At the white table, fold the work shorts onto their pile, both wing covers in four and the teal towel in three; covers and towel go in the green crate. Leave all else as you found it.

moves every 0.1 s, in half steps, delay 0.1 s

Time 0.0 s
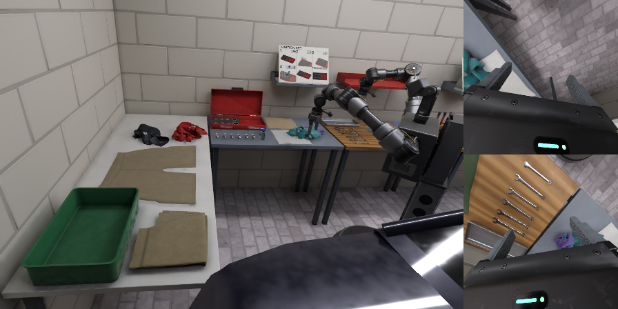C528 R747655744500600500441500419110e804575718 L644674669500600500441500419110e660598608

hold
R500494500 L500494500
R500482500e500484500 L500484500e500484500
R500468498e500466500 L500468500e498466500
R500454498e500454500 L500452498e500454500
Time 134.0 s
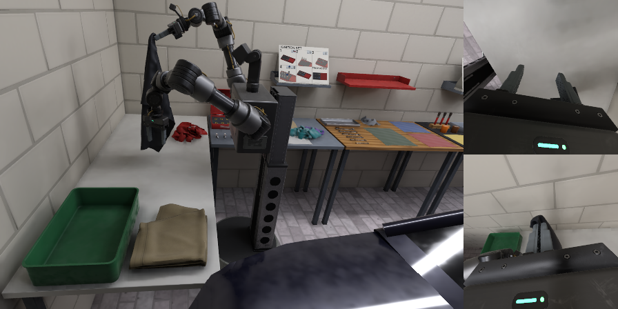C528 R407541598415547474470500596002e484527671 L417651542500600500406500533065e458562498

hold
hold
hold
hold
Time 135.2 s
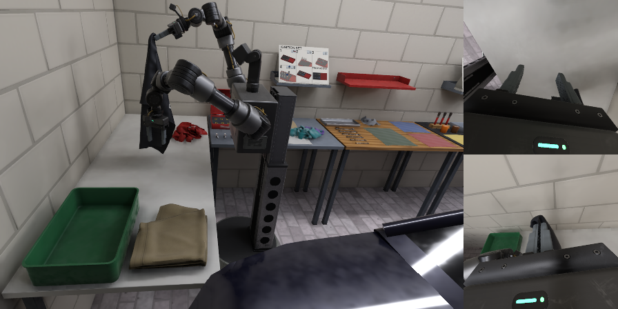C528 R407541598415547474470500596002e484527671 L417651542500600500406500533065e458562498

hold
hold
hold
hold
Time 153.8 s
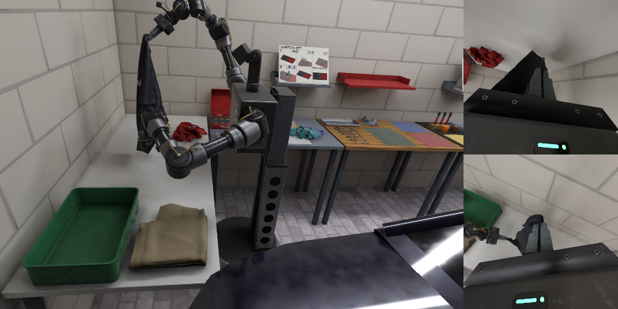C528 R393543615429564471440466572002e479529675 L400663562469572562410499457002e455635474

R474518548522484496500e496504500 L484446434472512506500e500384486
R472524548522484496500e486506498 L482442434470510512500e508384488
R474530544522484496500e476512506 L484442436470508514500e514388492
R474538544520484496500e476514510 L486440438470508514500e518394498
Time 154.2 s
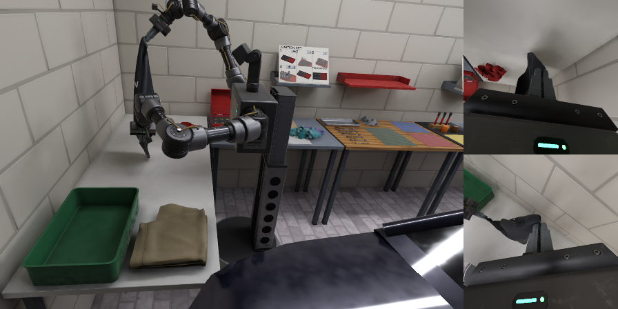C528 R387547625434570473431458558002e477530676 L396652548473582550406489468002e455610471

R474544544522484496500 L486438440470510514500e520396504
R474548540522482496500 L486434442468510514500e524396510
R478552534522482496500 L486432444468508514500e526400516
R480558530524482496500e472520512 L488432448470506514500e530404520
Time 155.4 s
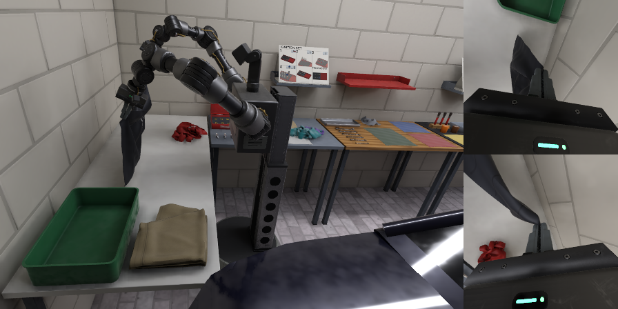C528 R374588642448585489415448502002e461543684 L390611517454589503412455487002e473555481

R498550502512492498500 L498470486492496504500
R500542500508494498500 L500476490494498504500
R500532500506494498500 L500482494494500504500
R498522502504496500500 L500486496
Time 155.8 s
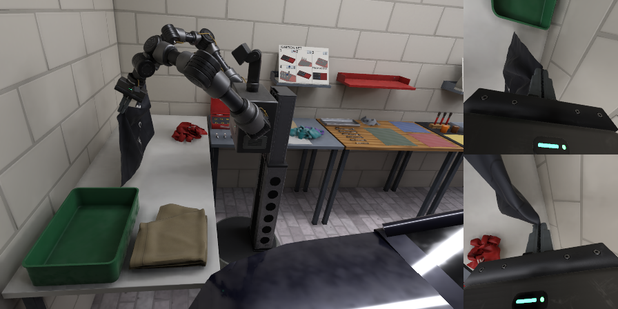C528 R373600643450586493414450492002e457546686 L389605514451587496414451489002e475551484

R500510502502498500500 L500494498498498502500
hold
L500500500500500500500
hold
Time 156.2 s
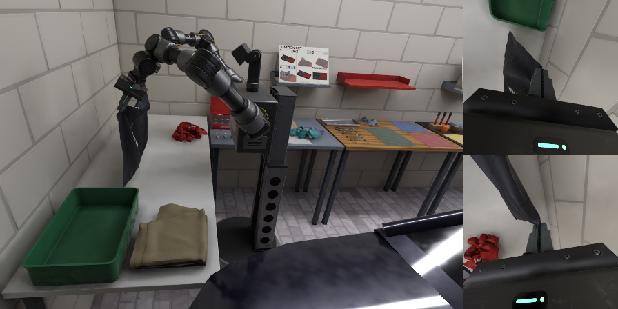C528 R373603643451587494414450489002e456547686 L389603513450586494414449489002e475550485

R500500500
hold
hold
R500500500
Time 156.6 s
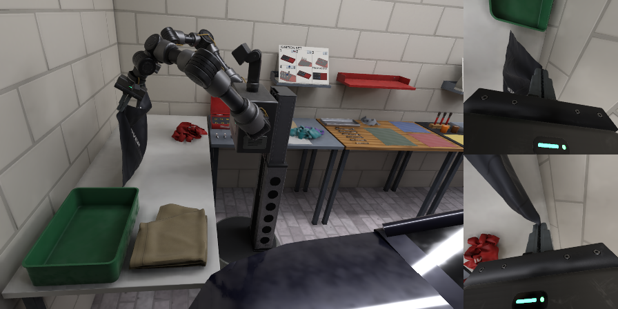C528 R373603643451587494414450489002e456547686 L389603513450587494414450489002e475550485

hold
R500500500
hold
hold
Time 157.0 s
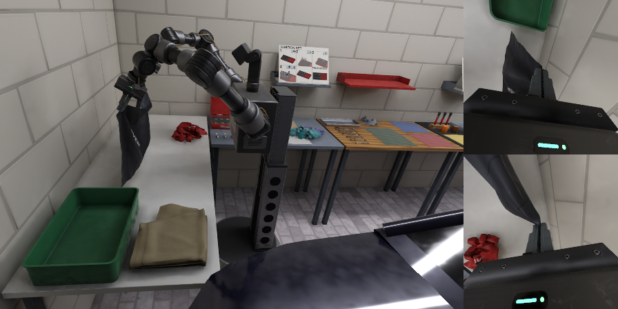C528 R373603643451587494414450489002e456547686 L389603513450587494414450489002e475550485

hold
hold
hold
hold
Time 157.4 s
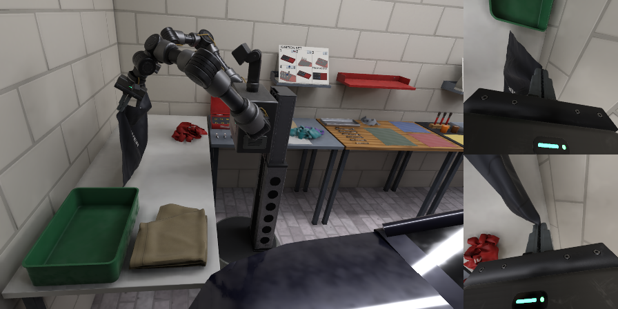C528 R373603643451587494414450489002e456547686 L389603513450587494414450489002e475550485

hold
hold
hold
hold
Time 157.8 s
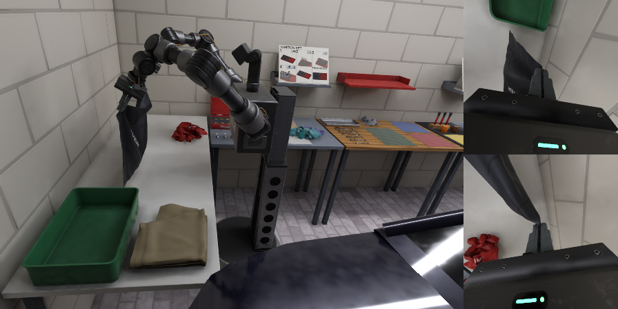C528 R373603643451587494414450489002e456547686 L389603513450587494414450489002e475550485

hold
hold
hold
hold
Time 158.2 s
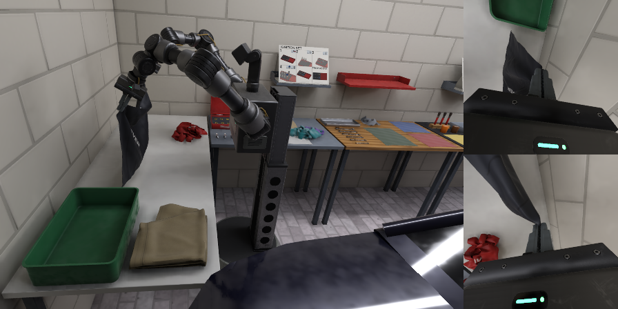C528 R373603643451587494414450489002e456547686 L389603513450587494414450489002e475550485

hold
hold
hold
hold
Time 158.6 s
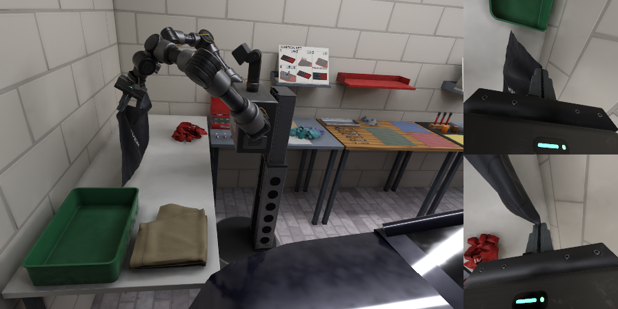C528 R373603643451587494414450489002e456547686 L389603513450587494414450489002e475550485

hold
hold
hold
hold
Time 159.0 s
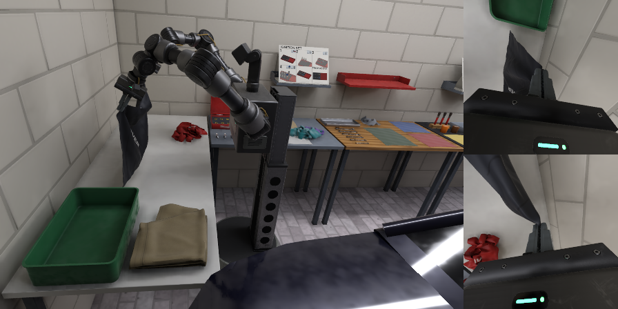C528 R373603643451587494414450489002e456547686 L389603513450587494414450489002e475550485

hold
hold
hold
hold
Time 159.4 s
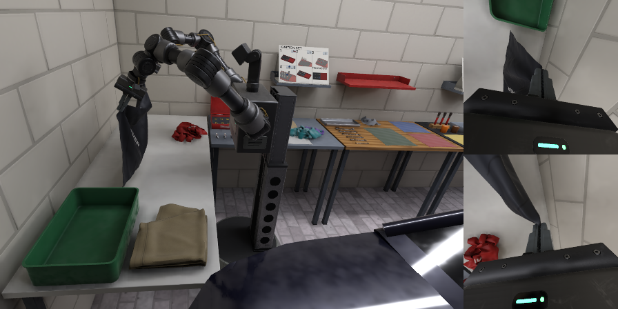C528 R373603643451587494414450489002e456547686 L389603513450587494414450489002e475550485

hold
hold
hold
hold
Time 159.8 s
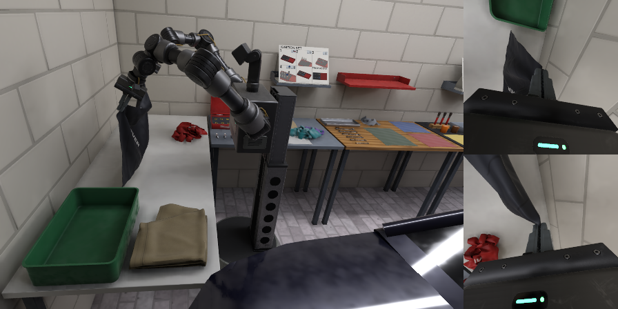C528 R373603643451587494414450489002e456547686 L389603513450587494414450489002e475550485

hold
hold
hold
hold
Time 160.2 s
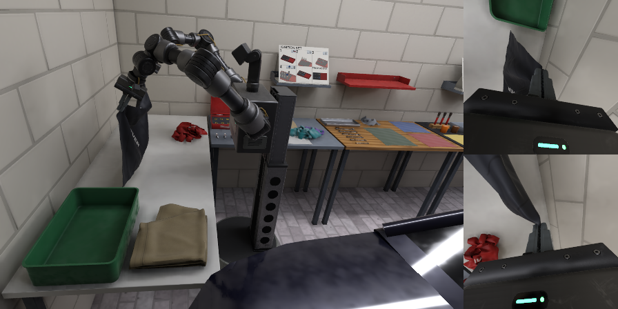C528 R373603643451587494414450489002e456547686 L389603513450587494414450489002e475550485

hold
hold
hold
R494500500500500502500 L494500498500500502500
R484502502500500504500 L486502498500500504500
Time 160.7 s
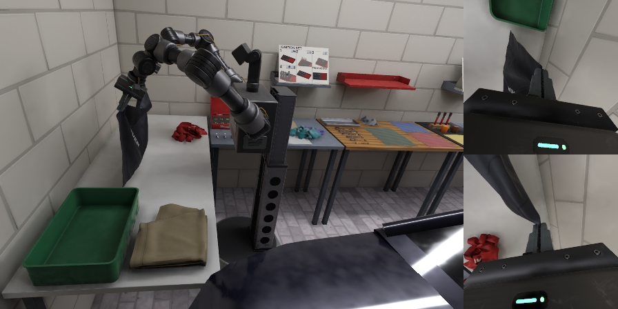C528 R373603643451587494414450489002e456547686 L389603513450586494414450489002e475550485

R474504502500500506500 L476504498498500506500
R466506502500500506500 L468504496498500508500
R458506504500500508500 L458504496498500510500
R452504506500500512500e474528502 L452506494500500510500
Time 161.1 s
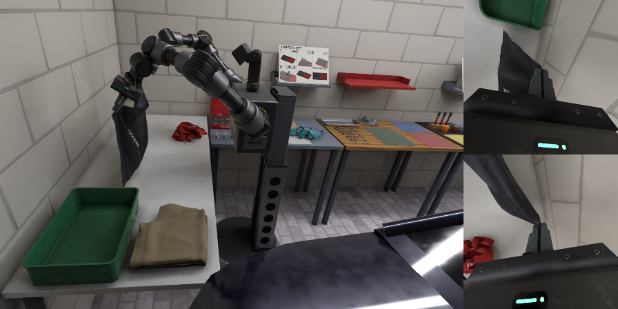C528 R367604644447585494416447490002e454549685 L383604512446584494417446490002e473552486

R448506504498500514500 L448508494498500512500
R446508506498500512500 L448506494498500512500
R448506506498500512500 L448506496498500512500
R450504504500500512500 L452504494500500512500
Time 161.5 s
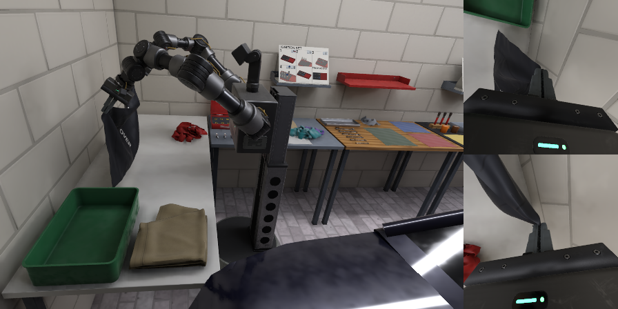C528 R356606645440580493421440490002e449554685 L372605511440580492421440490002e469555488

R456504502500500512500 L458504496500500512500e486508510
R464504502500500510500 L464502496498500510500e488506510
R474502502 L474502498498500506500
R482500504498500506500 L482502498500500504500
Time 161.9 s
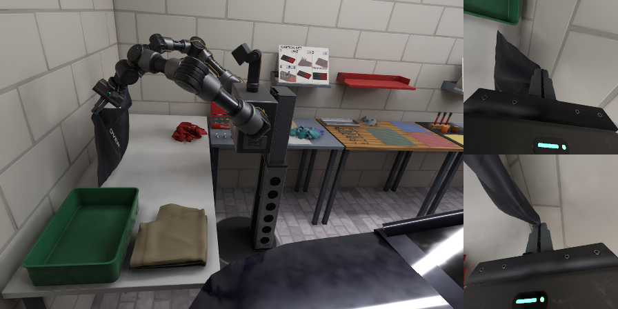C528 R347607645435576493425434491002e445558683 L363606510435575492425434491002e465558490

R490500500 L490500498500500504500
hold
hold
R502498500
